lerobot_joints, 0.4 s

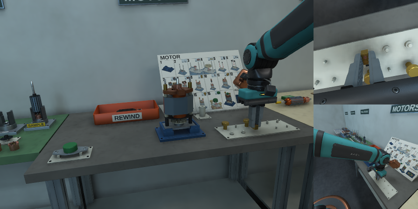R joints 24 -4 119 0 65 -6, 542 -211 38, 0 0 -100, 31 95 0, 12. Base. Camera 110 379 313, 86 -43 -28, -47 -88 -6
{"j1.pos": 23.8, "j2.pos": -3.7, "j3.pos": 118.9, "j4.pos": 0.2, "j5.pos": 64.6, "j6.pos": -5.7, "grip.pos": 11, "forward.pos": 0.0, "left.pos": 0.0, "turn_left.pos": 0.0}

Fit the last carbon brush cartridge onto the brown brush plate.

{"j1.pos": 15.8, "j2.pos": -4.8, "j3.pos": 111.6, "j4.pos": 0.2, "j5.pos": 73.0, "j6.pos": 2.3, "grip.pos": 0, "forward.pos": -0.1, "left.pos": -0.2, "turn_left.pos": 0.0}
